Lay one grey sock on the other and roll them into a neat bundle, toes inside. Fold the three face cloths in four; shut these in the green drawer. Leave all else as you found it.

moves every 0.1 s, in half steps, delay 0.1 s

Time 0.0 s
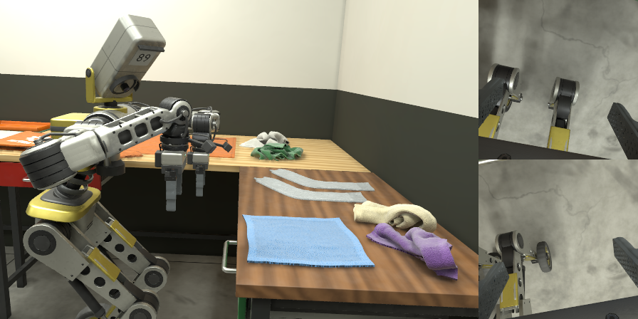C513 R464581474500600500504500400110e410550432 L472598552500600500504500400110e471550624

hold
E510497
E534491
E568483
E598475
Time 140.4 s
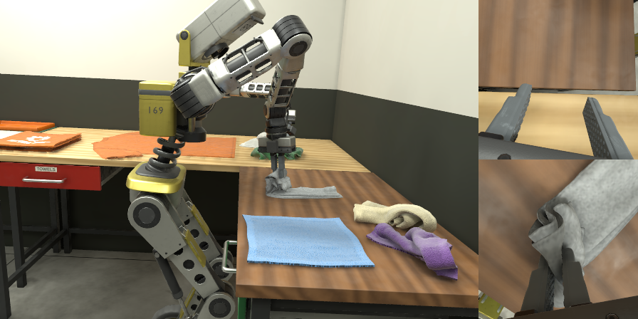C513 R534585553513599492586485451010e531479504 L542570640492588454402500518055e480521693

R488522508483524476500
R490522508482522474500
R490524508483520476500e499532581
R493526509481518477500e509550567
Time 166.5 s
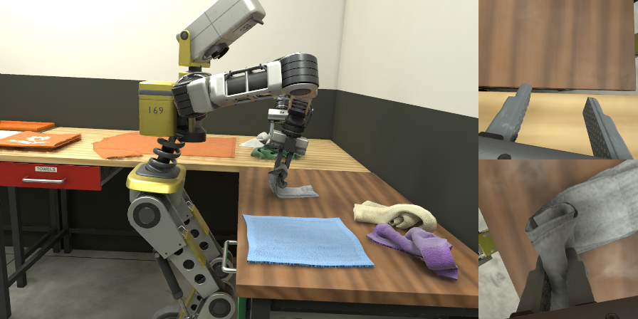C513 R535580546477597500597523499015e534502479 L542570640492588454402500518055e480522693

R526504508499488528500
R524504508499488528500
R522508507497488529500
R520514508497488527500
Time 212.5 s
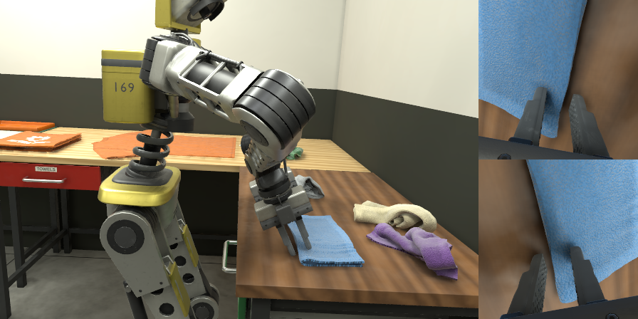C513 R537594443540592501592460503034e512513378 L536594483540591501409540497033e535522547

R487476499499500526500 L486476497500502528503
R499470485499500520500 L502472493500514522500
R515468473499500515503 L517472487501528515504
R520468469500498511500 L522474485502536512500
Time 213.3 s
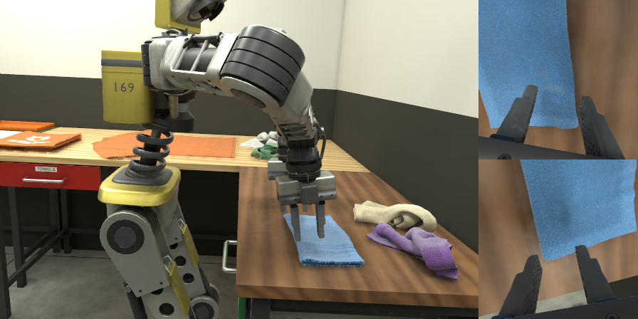C513 R540582434515599501599485505040e507500373 L539584479512599497406512531044e537515551

R525470469499500509500 L517492483503536503503e503492484
R525470471501500508500 L514496482503538503500
R528472472500500506500 L514500480503538503500
R530472472498500507500 L514502480503538503500
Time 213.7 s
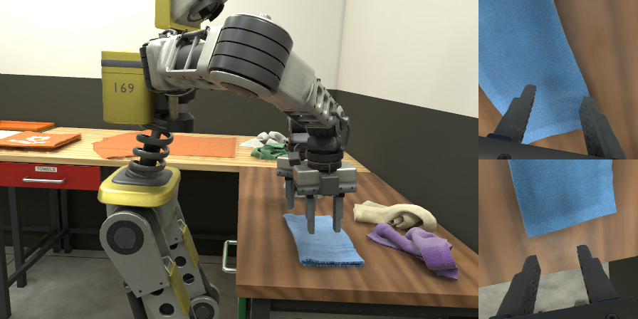C513 R546576427509600501599491506040e504497370 L542583475507600497418508557047e538512548

R532472471498500507500 L514504482503538503500
R532474471500500506500 L514504480503536503500
R530474472500500504500 L514502480503536503504
R531472473498500505500 L512502481503538503500
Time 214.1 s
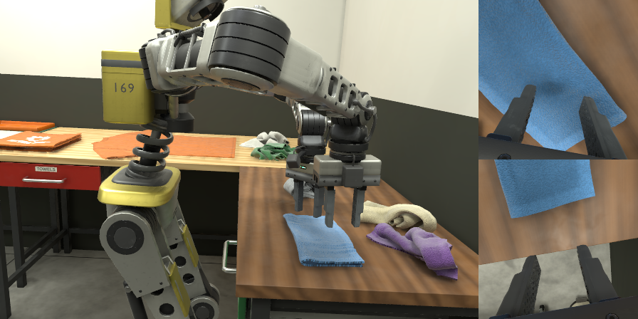C513 R553570421503600501600497506040e503495370 L545584471503600498437504577047e538512543

R529474476498500507500 L513506482503538503500
R520486484 L513508482503538503500
L513512484503536501500
L511516485501536502500
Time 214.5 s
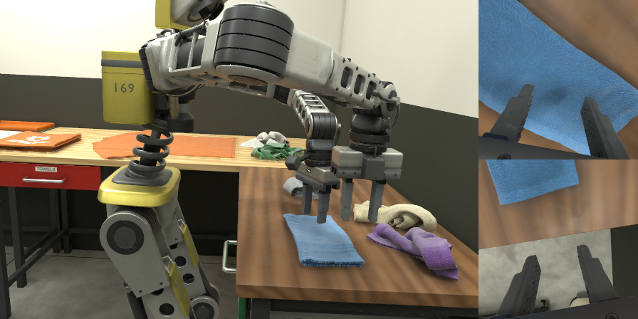C513 R558565417500600500600500506040e504494371 L548585467501600500462501592051e537513537

L510522486501538502500
L510526488500538500500e495504481
L509528490499536498500e496506482
L507522495499522498500
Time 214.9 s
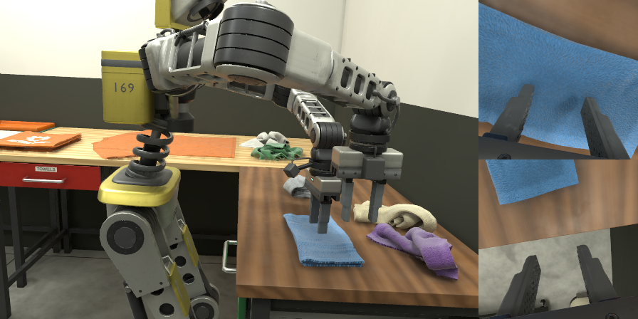C513 R558565417500600500600500506040e504494371 L550590464500600500489500599051e536515532

L501516497
L502512499
L500512500
L500508500
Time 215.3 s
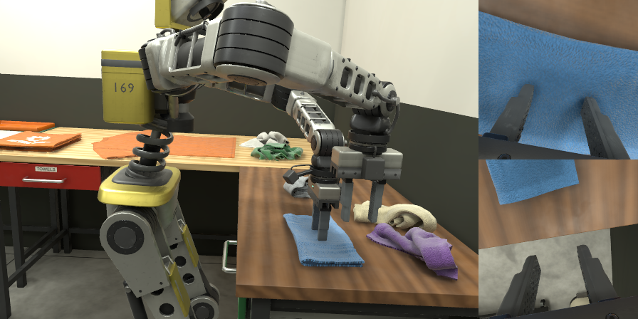C513 R557565417500600500600500506040e504494371 L551594463500600500495500600051e535517530

hold
hold
L500502500
L500504500
L500506500
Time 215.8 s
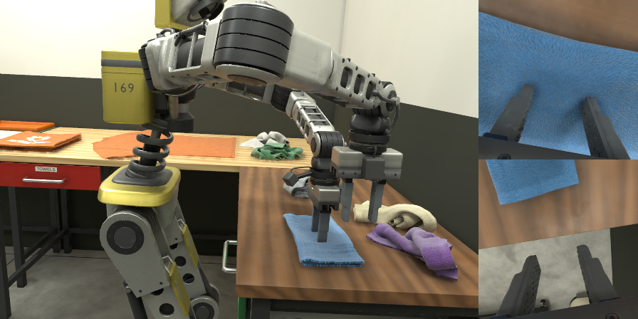C513 R558565417500600500600500506040e504494371 L551595463500600500495500600051e535517530

L500506500
hold
hold
L500502500500500500494
hold
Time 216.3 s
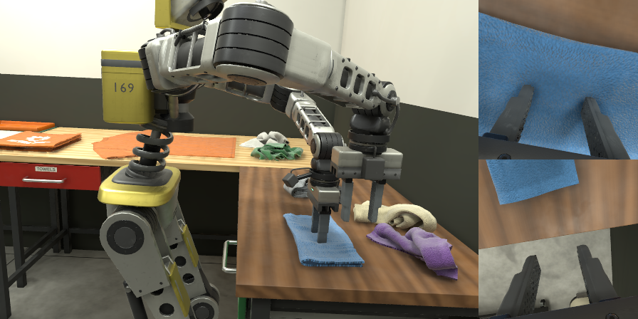C513 R557565417500600500600500506040e504494371 L551595463500600500495500600051e535518530

hold
hold
L500504500500500500493
hold
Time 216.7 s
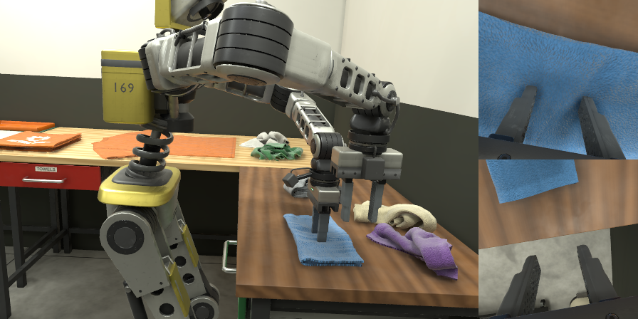C513 R557565417500600500600500506040e504494371 L551595463500600500495500600045e535518530

hold
L500502500500500500493
hold
L500502500500500500493
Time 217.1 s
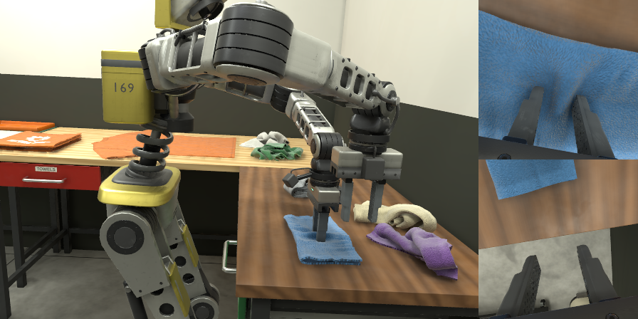C513 R557565417500600500600500506040e504494371 L551595463500600500495500600031e535518530

hold
L500502500500500500494
hold
L500504500500500500492
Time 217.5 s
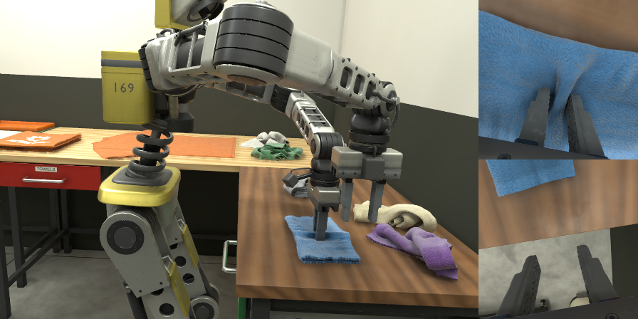C513 R557565417500600500600500506040e504494371 L551595463500600500495500600019e535518530

hold
L500502500500500500495
hold
L500502500500500500494
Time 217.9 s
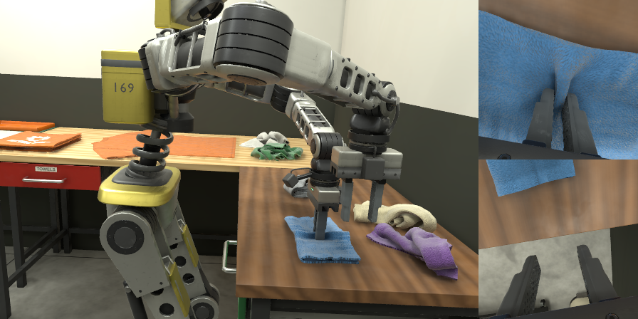C513 R557565417500600500600500506040e504494371 L551595463500600500495500600011e535518530

L500504500500500500494
L500504500500500500495
L498502501501500502495
hold
L500504500500500500500
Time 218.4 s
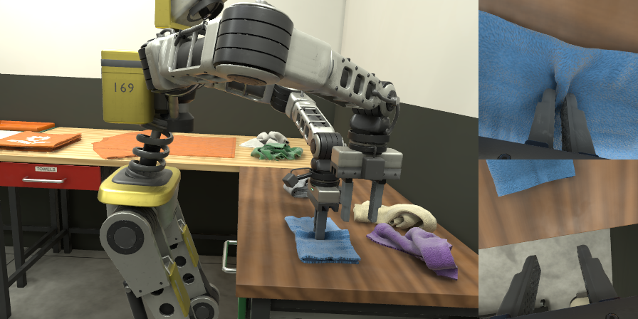C513 R557565417500600500600500506040e504494371 L551595463500600500495500600009e535518530

hold
hold
hold
L500470500
L499438503
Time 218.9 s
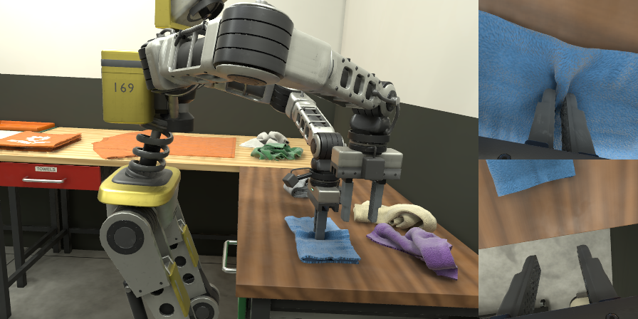C513 R557565417500600500600500506040e504494371 L551595463500600500495500600008e535518530

L499426503
L501426502
L501428504e507458508
L501430508e507454512
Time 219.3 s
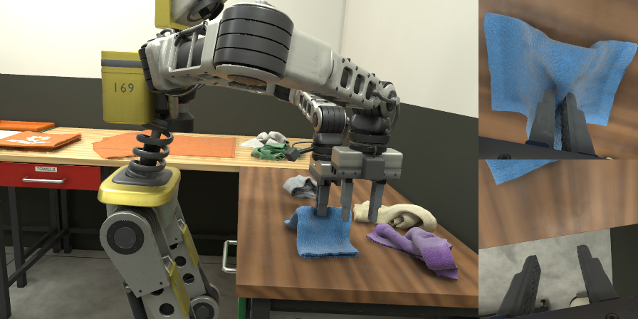C513 R558565417500600500600500506040e504494371 L551578463500600500495500600008e537510533

L502432516500498500500
L503436525500494500500
L504442533501488502500
L503448542501482502500
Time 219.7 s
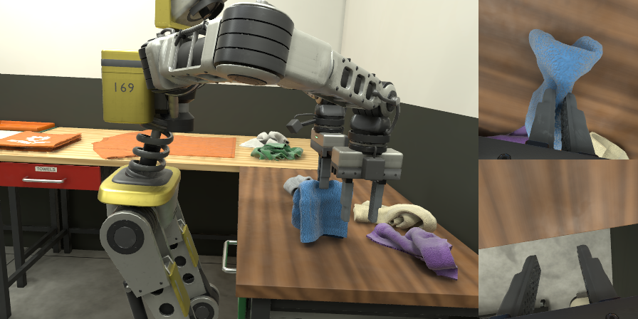C513 R558565417500600500600500506040e504494371 L551564468500600500492500600008e538501538

L506452549500480500500
L506456555500478500500
L508462561501478502500
L509466563501478502500e493476560
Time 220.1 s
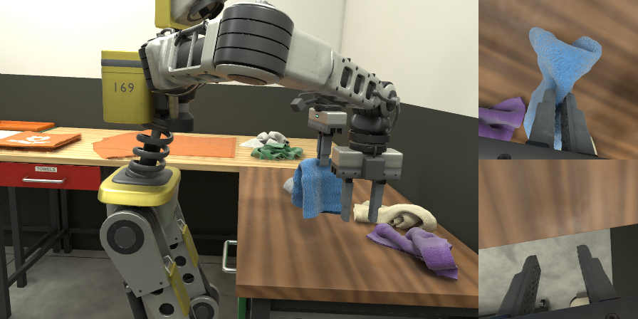C513 R558565417500600500600500506040e504494371 L552553479500600499477501597008e539496549

L509472565502476499500
L510480567502474499500
L509486569501474502500
L512490572500472500500
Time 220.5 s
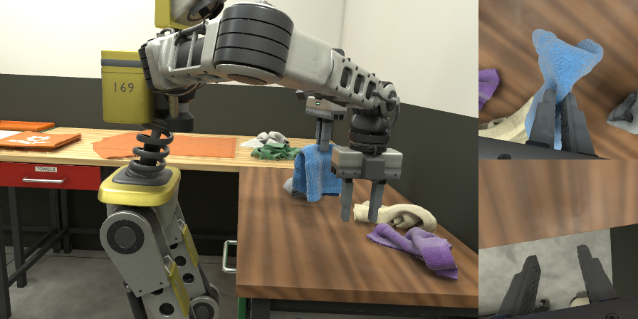C513 R558565417500600500600500506040e504493371 L555548494500600500459500591008e537492562

L512492572500472500500
L512494572500474500500
L512494572503474501500e474494557
L512494572503474501500e473494553
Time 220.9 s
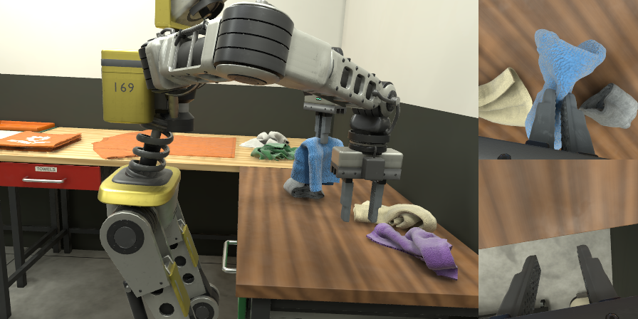C513 R558565417500600500600500506040e504493371 L557546510500600499442501581008e532492576

L512494572500474500500e469498554
L512496572500472500500e468496551
L512496572500472500500
L512494572500474500500
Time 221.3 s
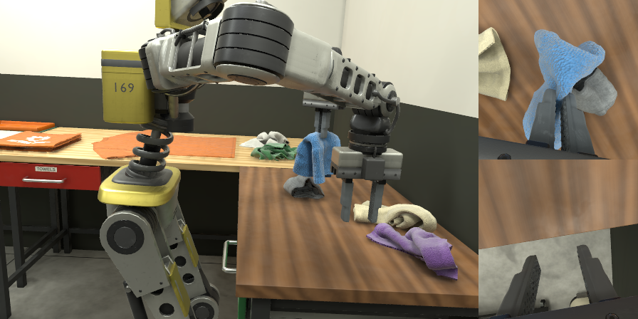C513 R558565417500600500600500506040e504494371 L560545526500600500426500568008e525491588

L513496574500474500500
L513498574502472499500
L512502572503474501500
L514504572501476502500
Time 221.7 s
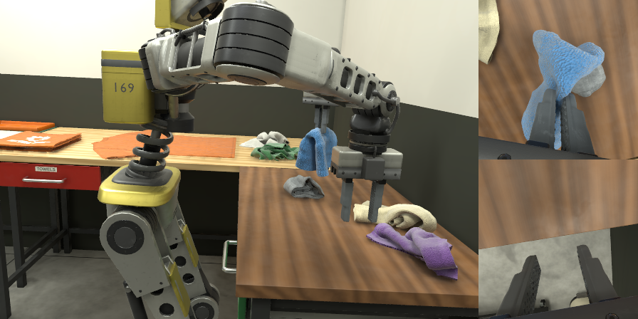C513 R558565417500600500600500506040e504494371 L563544542500600500414500552008e518492597

L514506572500476500500
L514506572500474500500e469500527
L514508572500474500500
R500500500 L514508572502474499500
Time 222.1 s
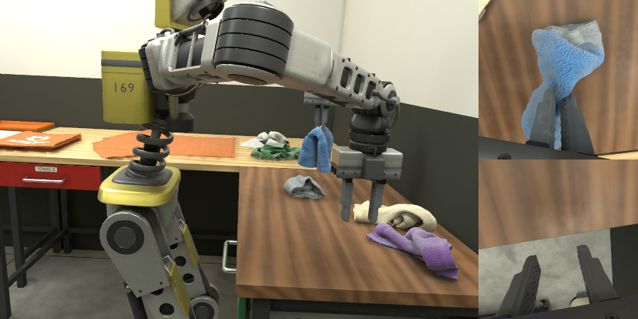C513 R558565417500600500600500506040e504494371 L566546558500600500406500535008e511493604

L514510572502474499500
L514510572500476500500
L515514569500476500500
L514518565500476500500
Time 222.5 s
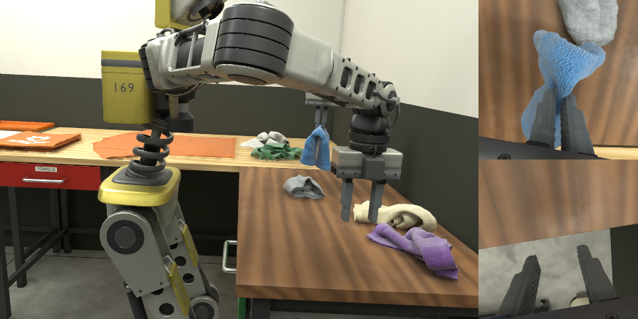C513 R558565417500600500600500506040e504494371 L569548574500600500401500517007e506495608

L513526562502478499500
L512532560502482499500
L512542555500486500500e493510505
L511544547499488498500e494506502
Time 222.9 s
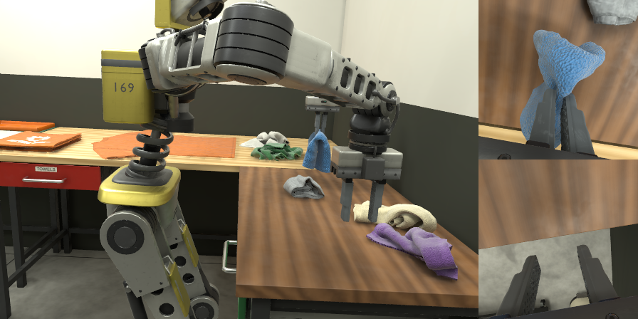C513 R558565417500600500600500506040e504494371 L572554587500600500400500502007e503497609

L506528528
hold
L500498500500498500500
hold
